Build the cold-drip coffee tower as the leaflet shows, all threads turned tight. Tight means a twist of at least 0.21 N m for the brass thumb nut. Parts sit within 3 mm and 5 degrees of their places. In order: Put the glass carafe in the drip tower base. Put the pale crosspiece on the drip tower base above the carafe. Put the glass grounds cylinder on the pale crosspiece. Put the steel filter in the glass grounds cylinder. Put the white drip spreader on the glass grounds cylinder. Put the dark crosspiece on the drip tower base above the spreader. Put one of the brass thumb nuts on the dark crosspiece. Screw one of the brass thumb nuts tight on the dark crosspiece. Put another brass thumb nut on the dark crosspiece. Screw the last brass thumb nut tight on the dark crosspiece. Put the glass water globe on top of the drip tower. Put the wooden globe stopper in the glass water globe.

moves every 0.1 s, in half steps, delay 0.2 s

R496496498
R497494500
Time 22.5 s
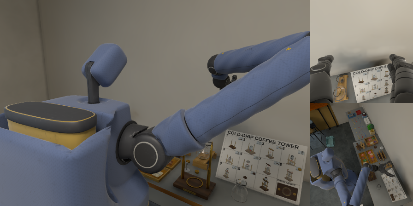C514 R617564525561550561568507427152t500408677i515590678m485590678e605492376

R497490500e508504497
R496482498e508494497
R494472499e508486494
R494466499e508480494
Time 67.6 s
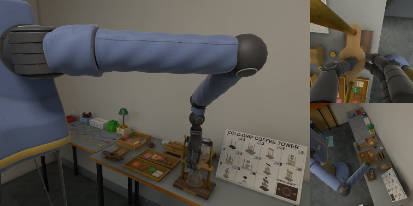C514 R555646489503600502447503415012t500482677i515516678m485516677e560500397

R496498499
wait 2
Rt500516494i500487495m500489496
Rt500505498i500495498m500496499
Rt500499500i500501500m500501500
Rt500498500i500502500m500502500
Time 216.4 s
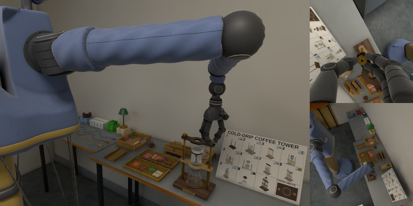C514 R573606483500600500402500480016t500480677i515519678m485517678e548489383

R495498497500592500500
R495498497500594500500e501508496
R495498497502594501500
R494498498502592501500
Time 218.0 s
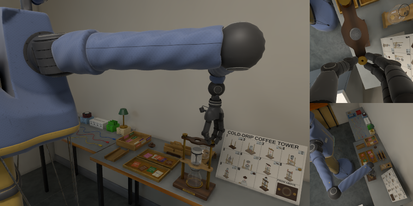C514 R572607482500600500590500543016t500480677i515520679m485518678e548495381

R496498502t500496500i500503500m500503500
Rt500493499i500507499m500507499
Rt500490499i500510499m500513499
Rm500510500
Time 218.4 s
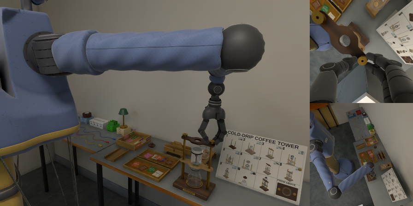C514 R572607483500600500599500513025t500475677i515524679m485523678e548496381

R497496501500484500500t500495500m500506500
R497496501500448500500i500501500m500501500e501494503
R497494498498420499500
R497494498499408497500
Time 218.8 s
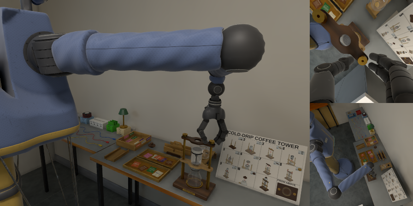C514 R572607483500600500597500524042t500467676i515532678m485532678e548495381

R497496498500406500500e499494494
R498494499500406500500
R500494500498408499500
R498496499498408499500e500494500
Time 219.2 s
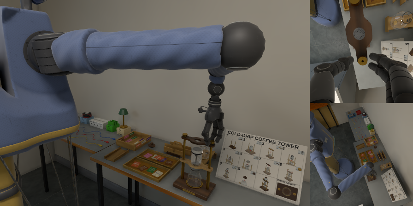C514 R572606482500600500559500581042t500467676i515531678m485532678e548494381

R497494501498406499500
R497494501498406499500
R499496502500408500500e500494500
R500496500500406500500
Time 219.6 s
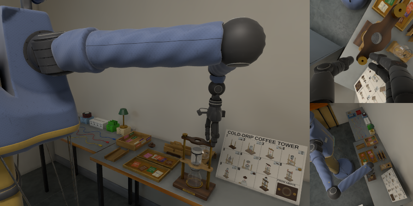C514 R572606482501600500490500600042t500467676i515531678m485532678e548492381

R497496501498408499500
R497496501498406499500e501496506
R499496502498408499500
R498496503498408499500e501492506
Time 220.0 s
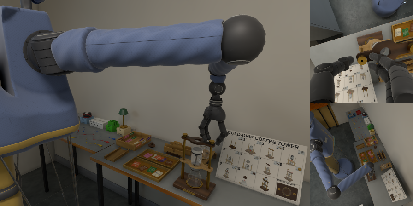C514 R573606482500600500427500568042t500467676i515531678m485532678e548490382

R496498502500406500500
R496496502500406500500
R497496501498406499500e501492506
R496496502498408499500
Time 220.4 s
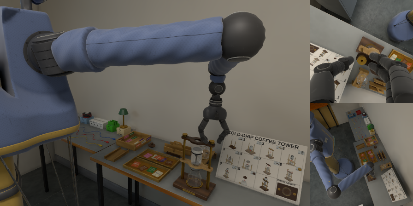C514 R573606483500600500400500503042t500467676i515531678m485532678e548489382

R495496504500406500500e501494506
R494496501500406500500
R496496499498406499500e501492503
R496496499498408499500
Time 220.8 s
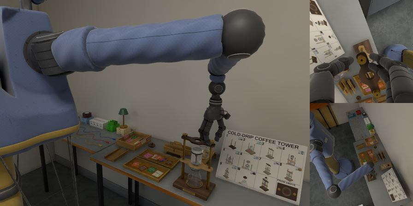C514 R573606483500600500423500436042t500467676i515531678m485532678e548487384

R494496501500406500500e499490504
R494498501500406500500t500504500i500496500m500496500
R494496501500406500500i500495500
R496498499500408500500t500505500m500495500e501496503
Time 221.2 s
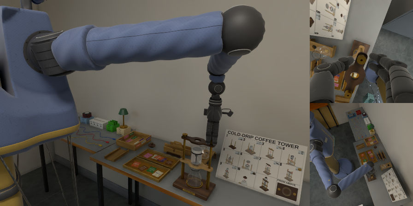C514 R572606483500600500484500401042t500467676i515531678m485532678e548484385

R496498499498406499500t500504500i500495500m500496500
R496498499499406497500t500504500m500496500e499490504
R496498499500408500500m500498500
R494498498500406500500m500498500
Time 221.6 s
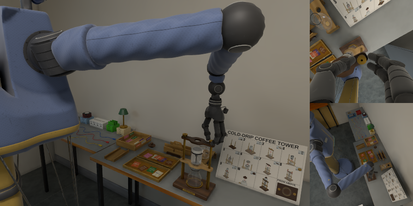C514 R572606483500600500554500416030t500473676i515525678m485526678e548482385

R496498499500416500500t500504499i500497499m500497499e501496503
R497498501500452500500t500499500i500500501m500501500
R497496501500484500500t500499500i500500501m500499500
Rm500500501
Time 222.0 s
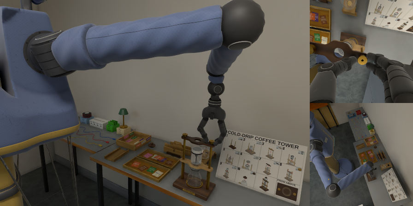C514 R572606483500600500594500465024t500476676i515523678m485524677e548480385

hold
Rt500504500i500494499m500496500
Rm500495500
Ri500494500m500495500
Rt500501501i500499500m500495500
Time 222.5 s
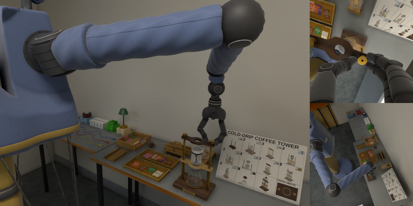C514 R572606483500600500595500468022t500477676i515522678m485522678e548480385

Rt500499500m500495500
Rt500503499i500495498m500497499
Rt500509497i500491497m500494498
Rt500514495i500487496m500491496
R496498499500510500500t500514495i500487496m500490496
R497498501500544500500t500509497i500491497m500493497
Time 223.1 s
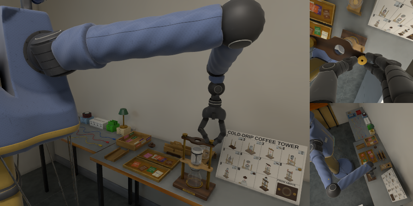C514 R572607483500600500595500468017t500479676i515519678m485518678e548480385

R497496501500578500500t500510496i500491497m500492497e502510501
R497496501500592500500t500511495i500490496m500491496
R497498501501594498500t500513495i500488496m500490496
R497498501501594498500e501512498
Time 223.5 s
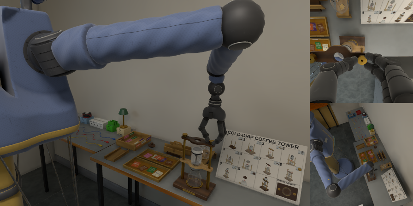C514 R572607483500600500560500420016t500479676i515519678m485518678e548482385

R497496501500594500500i500489496m500491497
R497496501502594501500
R498496499502594501500e501514498
R498496499500594500500
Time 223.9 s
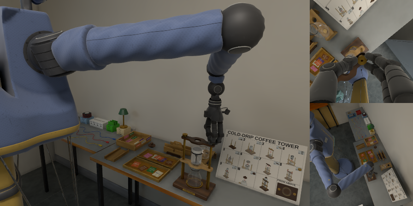C514 R572607483500600500501500400016t500479676i515518678m485517678e548485384

R498498499500594500500e502510501
R498496499500594500500
R497496498500594500500
R497498498501594498500e499508497
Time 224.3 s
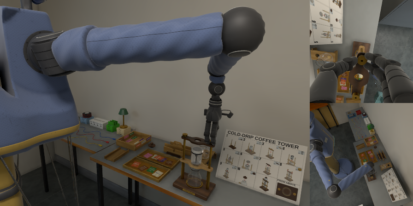C514 R573607483500600500435500424016t500479676i515518678m485517678e548487384

R498496496501594498500
R497496498500594500500
R497498498502594501500
R495498497502594501500e499508497
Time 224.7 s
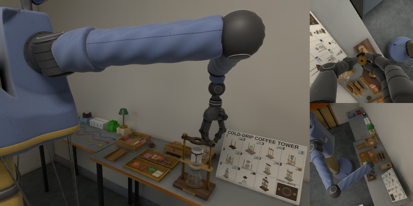C514 R573607483500600500401500487016t500479676i515518678m485517678e548489383

R495496497500594500500
R495496497500592500500
R495498497500594500500
R494498498500592500500e501508498
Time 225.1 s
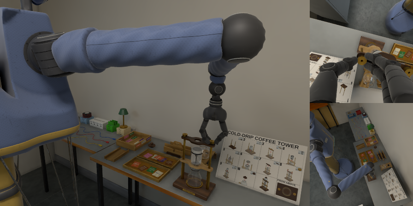C514 R573607482500600500417500556016t500479676i515518678m485517678e548491382

R494498498500592500500
R494498498500594500500
R492498497502594501500e499508497
R492498497502594501500e499504494
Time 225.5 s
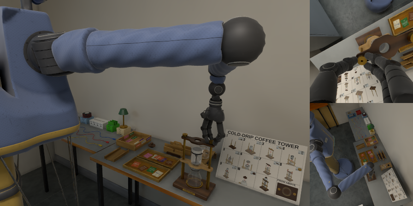C514 R573607482500600500474500597016t500479676i515518678m485518678e548493382

R493498500500594500500e501508496
R493498500500592500500
R493498500500594500500
R493498500500594500500e501510498
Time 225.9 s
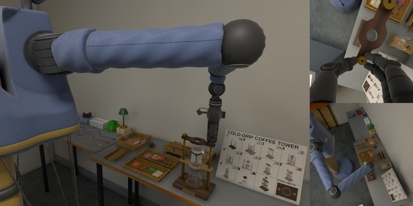C514 R572607482500600500544500590016t500480676i515519678m485518678e548494381

R494498501500594500500t500508497i500493498m500493498
R494498501502594501500t500502499i500498499m500498499e499506497
R494498501502590501500t500499500i500501500m500501500
R494498501500558500500t500497500i500502500m500502500
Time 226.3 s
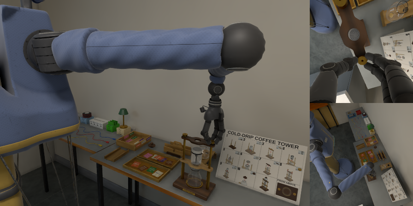C514 R572607482500600500593500538017t500479676i515520678m485519678e548495381

Rt500496500i500502500m500503500
Rt500494500i500505500m500506500
R496496499500500500500t500491501i500511500m500512500
Rt500492501m500509500
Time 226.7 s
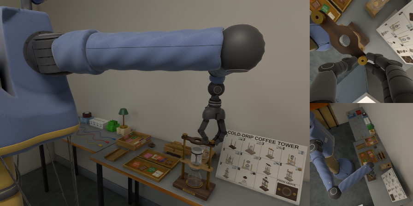C514 R572607482500600500599500513025t500475676i515523678m485522678e548496381

R497496501i500506500
R497496501500494500500
R497496501500460500500
R497496501500424500500e500494500
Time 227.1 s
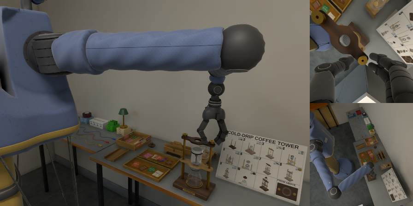C514 R572607482500600500599500514041t500468677i515532678m485531678e548496381

R498494499499408497500
R498492499499406497500
R497494498498408499500e500496500
R498494499498406499500
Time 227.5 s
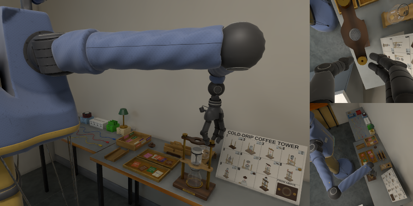C514 R572606482501600500570499571041t500468677i515532678m485531678e548495381

R497494501500406500500e499490504
R497496501499408502500
R500494500498408499500
R500496500498406499500
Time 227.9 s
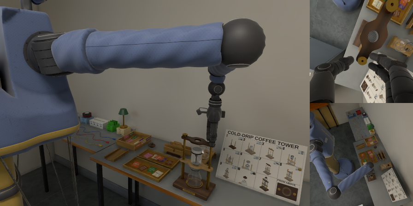C514 R572606482500600500506500600041t500468677i515532678m485531678e548493381

R497496501498408499500e501492506
R497496501500408500500
R499496502500406500500
R497498501498408499500e501494506
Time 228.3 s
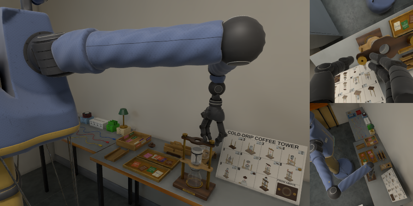C514 R573606482500600500438500579041t500468677i515532678m485531678e548491382

R496496502498408499500
R498496503498406499500
R498496503500406500500e501490503
R497496501500406500500
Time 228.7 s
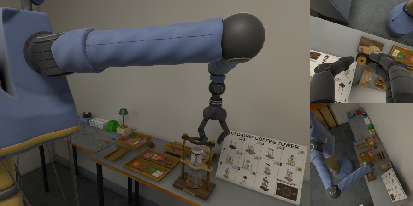C514 R573606483500600500402500518041t500468677i515532678m485531678e548490383

R496496502498408499500
R494498501498406499500
R496496502500408500500e500494500
R497496501500408500500
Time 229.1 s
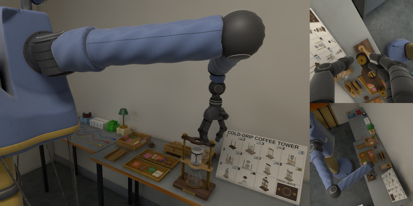C514 R573606483500600500415500448041t500468677i515532678m485531678e548488384

R494496501501408498500e499490504
R493498500498406499500
R494496501498406499500t500502500i500498500m500498500
R496496499500406500500t500506500i500494500m500495500
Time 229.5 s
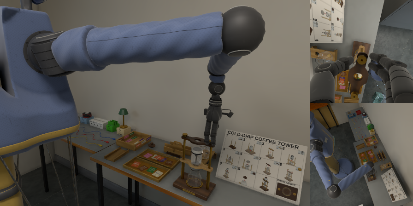C514 R573606483500600500470500405041t500468677i515532678m485531678e548485384

R496498499500406500500m500495500e499490502
R494498498500408500500t500505500i500494500m500495500
R494498501498408499500t500502499i500498499m500498499
R496498499498408499500t500507498i500495499m500495499
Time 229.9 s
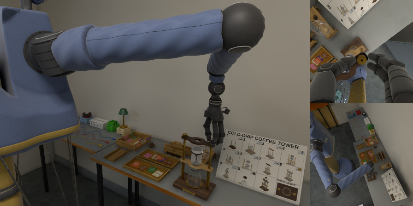C514 R572606483500600500540500409030t500473677i515526678m485527678e548483385

R496498499500406500500t500503499i500497499m500498499e499488504
R496498499500408500500t500507498i500494499m500494499
R496498499500438500500t500498501i500501501m500500501
R497498498500478500500t500497501
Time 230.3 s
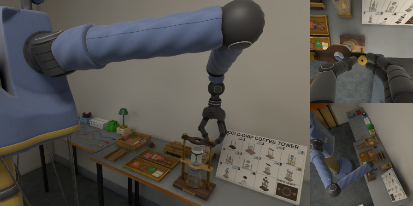C514 R572607483500600500591500458022t500478675i515522677m485523677e548481385

Rt500495502
Rt500498501i500501500
Rt500502500i500497500m500497500
Rt500506500i500494500m500495500
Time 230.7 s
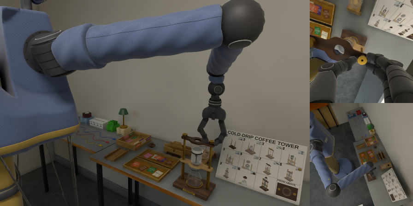C514 R572607483500600500594500467026t500475677i515523678m485523678e548481385

Rm500495500
Rt500505500i500499500m500495500
Rt500502499i500498499m500499499
Rt500506498i500494498m500496499
Rt500511496i500489497m500492497
Rt500514495i500488496m500490497
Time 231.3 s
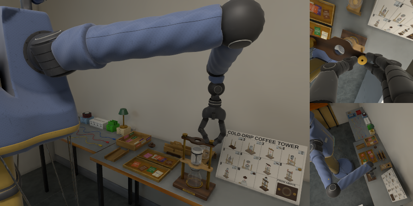C514 R572607483500600500594500467017t500479677i515520679m485518678e548481385

R497496501500502500500
R496496502500532500500t500514494i500488496m500490496
R496496502500570500500
R499496502500590500500t500514494e502510501
R499496502501594498500t500515494i500487495m500489496
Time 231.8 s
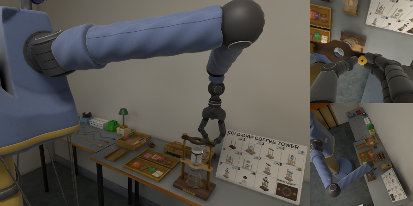C514 R572607483500600500583500444016t500480677i515519678m485518678e548482385

R497496501501594498500
R497496501500594500500i500488496e503514499
R499496502502594501500
R497496501502594501500e501512498
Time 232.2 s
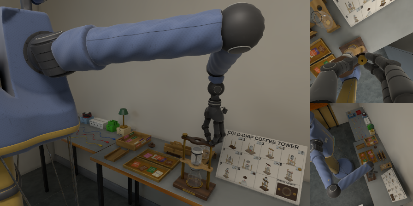C514 R572607483500600500524500403016t500480677i515519678m485517678e548484385

R498496499500592500500
R498496499500594500500e501512498
R498496499501594498500
R498496496501594498500e499508497
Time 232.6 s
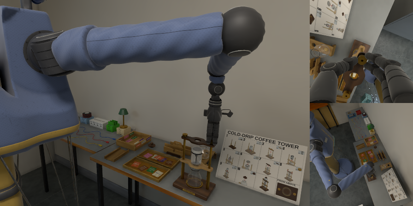C514 R573607483500600500454500411016t500480677i515519678m485517678e549486384

R498496496502594501500
R497496498502592501500
R497496498500594500500
R495498497500594500500e501510498
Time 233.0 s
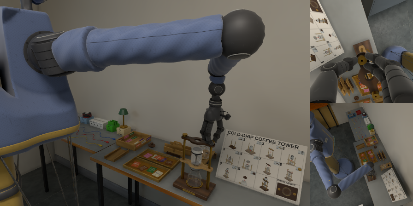C514 R573607483500600500407500464016t500479677i515519678m485517678e548489383

R495496497500594500500
R495496497500594500500e499506497
R495498497500594500500
R494496498500592500500
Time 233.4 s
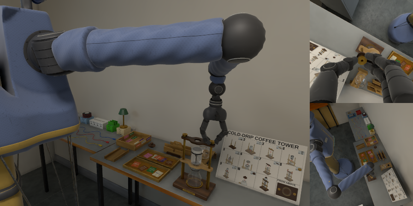C514 R573607483500600500406500535016t500480677i515519678m485517678e548490383

R494498498502592501500e501512496
R492498497502594501500
R491496499500596500500e501508496
R493498500500594500500e501508503
